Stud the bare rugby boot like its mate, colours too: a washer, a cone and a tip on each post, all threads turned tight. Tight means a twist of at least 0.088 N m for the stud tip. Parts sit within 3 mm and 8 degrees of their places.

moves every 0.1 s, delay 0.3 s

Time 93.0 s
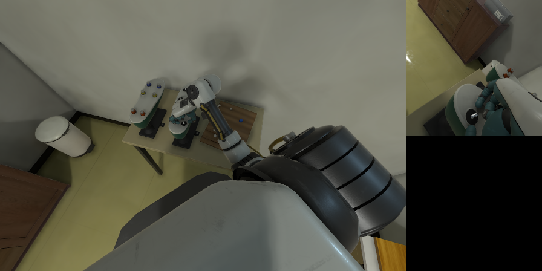C562 R479650351500600500401500490018t517523607i517570608m507543573r490541563l478539556e538627291 E467561

R554509508499503500500r500499501
R552522508500504500500
R546532507500504500500l501500501
R541539506500504500500
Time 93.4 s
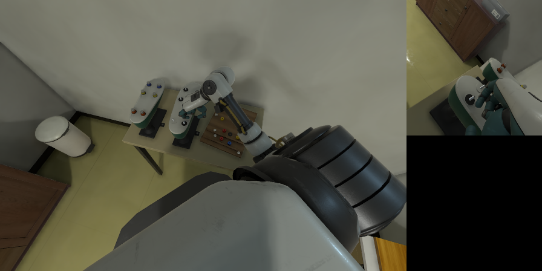C562 R496648354500600500400500494019t517523607i517570608m507544574r490540566l478539559e565618297 E467561

R537542506500504500500
R537544506500504500500
R537545507501503500500
R536545506501503500500
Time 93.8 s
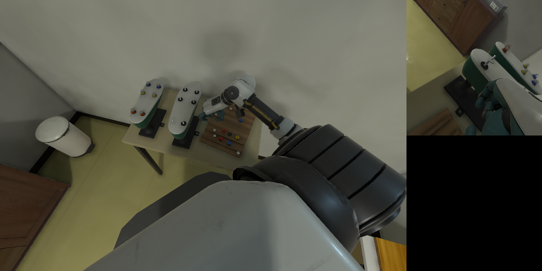C562 R511660357500600499400500499019t517523607i517570608m507544574r490540566l479539559e582609295 E467561

R534545505500504499500
R528541504500504499500
R519533503
R510522502501502500500
